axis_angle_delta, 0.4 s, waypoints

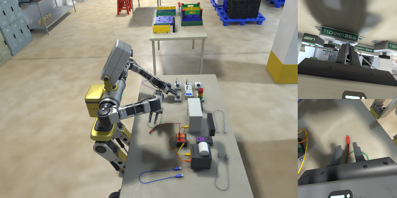R 298 23 76, -21 -58 -79, -94 34 0, 32. L 477 419 49, 80 0 -59, 1 100 0, 13. Base. Camera 442 -1187 1208, -10 79 -60, 99 8 -7

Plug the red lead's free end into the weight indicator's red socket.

right position: -1.3 -3.5 -5.8; rotation: 0.04 -0.13 -0.99 4.1
left position: 0.1 0.0 0.0; rotation: 0.17 -0.99 0.04 0.2; gripper: 0.0
base: 0.0 0.0 0.0
